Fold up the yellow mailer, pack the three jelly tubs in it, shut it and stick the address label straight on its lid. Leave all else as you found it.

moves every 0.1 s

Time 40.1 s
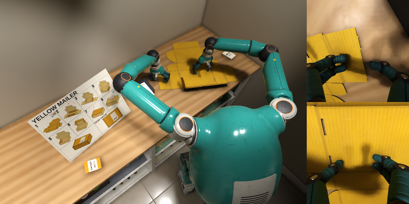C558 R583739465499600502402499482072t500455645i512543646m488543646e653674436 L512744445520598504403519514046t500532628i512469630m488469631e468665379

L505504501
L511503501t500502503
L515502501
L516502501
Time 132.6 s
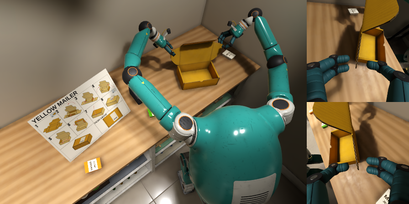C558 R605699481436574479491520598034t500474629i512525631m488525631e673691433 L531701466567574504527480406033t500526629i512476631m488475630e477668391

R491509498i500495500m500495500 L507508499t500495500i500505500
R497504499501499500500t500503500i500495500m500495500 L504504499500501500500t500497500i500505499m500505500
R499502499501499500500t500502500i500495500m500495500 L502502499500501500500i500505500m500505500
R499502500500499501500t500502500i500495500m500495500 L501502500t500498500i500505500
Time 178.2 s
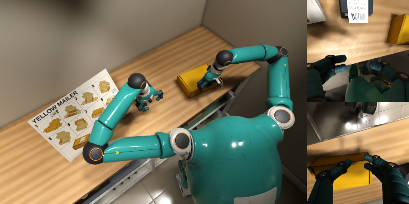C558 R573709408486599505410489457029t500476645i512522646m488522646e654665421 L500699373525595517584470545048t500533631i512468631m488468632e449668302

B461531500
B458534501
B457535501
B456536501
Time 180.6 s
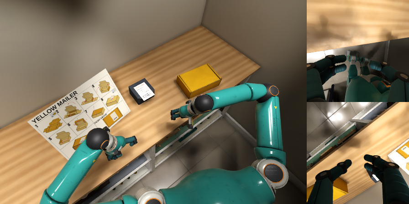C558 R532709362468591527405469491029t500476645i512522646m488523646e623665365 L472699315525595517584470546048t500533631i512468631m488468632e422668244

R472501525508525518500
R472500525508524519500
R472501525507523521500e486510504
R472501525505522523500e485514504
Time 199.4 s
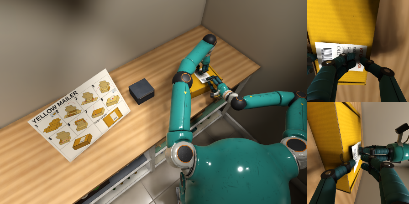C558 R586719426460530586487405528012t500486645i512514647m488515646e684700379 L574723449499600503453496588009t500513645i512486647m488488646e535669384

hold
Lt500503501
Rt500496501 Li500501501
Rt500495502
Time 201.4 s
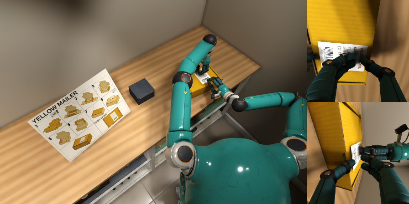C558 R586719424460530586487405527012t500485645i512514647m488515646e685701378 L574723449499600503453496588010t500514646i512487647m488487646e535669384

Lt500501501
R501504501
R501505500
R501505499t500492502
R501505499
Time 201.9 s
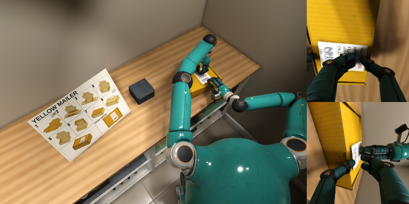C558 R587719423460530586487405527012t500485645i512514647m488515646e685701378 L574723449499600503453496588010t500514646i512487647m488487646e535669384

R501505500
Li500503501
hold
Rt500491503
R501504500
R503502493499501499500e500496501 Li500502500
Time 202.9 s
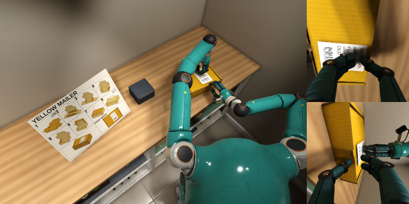C558 R589722417461531587487405528020t500478648i512514647m488515646e686702377 L574722449499600504453496588009t500513646i512487647m488487646e535669384

R504523498500498500500 Lt500501500
R503521500499498500500t500505499e508509493 L498511502
R502518503499498500500e506504495 L498510502
R499512507 L498508502
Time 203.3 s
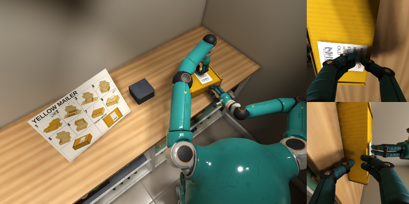C558 R590731417458531585486405528014t500484646i512514647m488515646e689707375 L574723449499600503453496588009t500514645i512488647m488487646e535669384

R497506509500499500500 L498507502
L500507498
R499501503 L503507492
Ri500501500 L505507487
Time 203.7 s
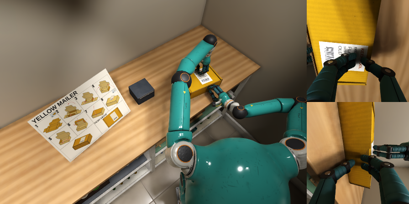C558 R590732419457531585486405528013t500485646i512514646m488514646e689707375 L574723448498600504453496588009t500515646i512490646m488487646e533668384

L507507484i500498500
L508507484t500498500e492493499
L508507484i500496501e493494499
Rm500501501 L508507484t500497500i500496501m500499501
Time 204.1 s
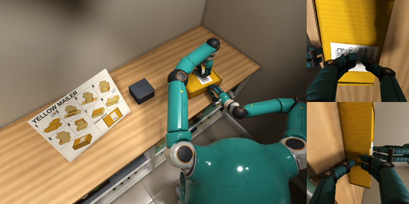C558 R590732419457531585486405528013t500485646i512514646m488514646e689707375 L577723442498600505453495588009t500516646i512491646m488489646e529665383

Ri500502501 L507507484i500495502
L508507483t500496499m500498501
L508508483t500495499i500496502m500498501
L508507484i500497501m500499500
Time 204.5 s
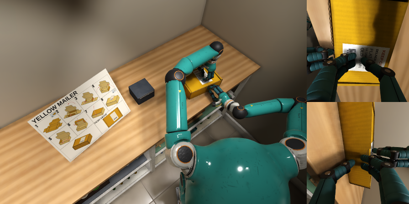C558 R590732419457531585486405528013t500485646i512514646m488514646e689707375 L580723436498600505453495588009t500515646i512489646m488488647e526663383

L507505485t500501499i500492501m500495500
L504496490t500503499i500489501m500493500
R501499500t500496500i500506501m500505501 L500486495i500490501m500494500
R507492493t500488499i500516500m500515500 L494479497t500511500i500488500m500490500
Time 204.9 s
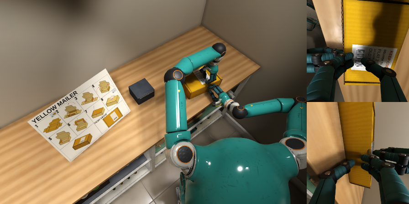C558 R590732419458531585486405528013t500485646i512515647m488515647e689707375 L582722432498600504453496588016t500515645i512482647m488483647e525661382

R515484487t500480500i500527499m500522500 L488479496t500516501i500488499m500486500
R525475495t500477500i500524499m500523499 L481481494m500488500
R532468508i500514500m500515500e532462480 L476483493t500509500i500495500
R535465515i500505500e534456474 L474483492i500498500
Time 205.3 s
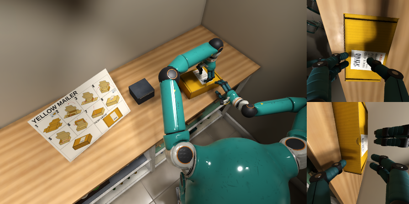C558 R600722418458531585486405528062t500461646i512541646m488538647e699697369 L574712429499600504453496588044t500531646i512469646m488470647e517656380

R536464516 L474484491
R537464516 L474484491
R535467515 L474484492
R521479510 L475483493
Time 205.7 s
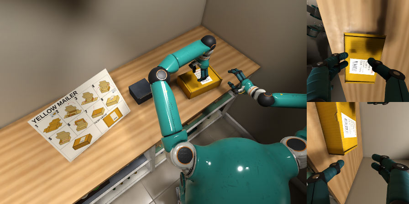C558 R615707425458531585486405528066t500458646i512541647m488541647e712681355 L563705426499600504453496588046t500532645i512469647m488469647e507652376

R507492504 L474484492
L474485492
L476485493
L485490495
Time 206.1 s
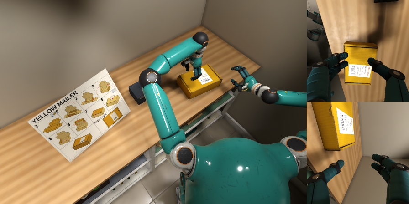C558 R617704426457531585486405528066t500458646i512541647m488541647e713679353 L552698422499600504453496588046t500532645i512469647m488469647e498650371

hold
hold
hold
hold
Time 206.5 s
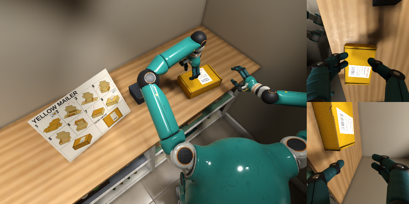C558 R617705426457531585486405528066t500458646i512541647m488541647e713679353 L551697422499600503453496588046t500532645i512469647m488469647e497649370

hold
R500500499
R501500498
hold
hold
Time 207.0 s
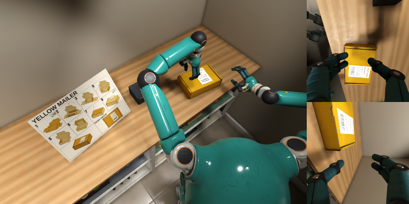C558 R617705425457531585486405528066t500458646i512541647m488541647e713679352 L551697422499600503453496588046t500532645i512469647m488469647e497650370

hold
hold
hold
hold
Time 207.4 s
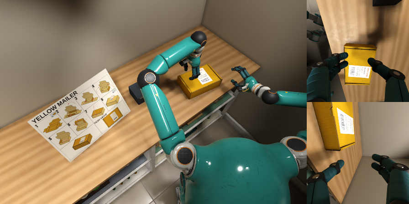C558 R617705425457531585486405528066t500458646i512541647m488541647e713679352 L551697422499600503453497588046t500532645i512469647m488469647e497650370

hold
hold
hold
hold
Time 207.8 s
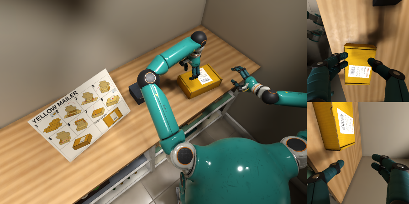C558 R617705425457531585486405528066t500458646i512541647m488541647e713679352 L551697422499600503453497588046t500532645i512469647m488469647e497650370

done
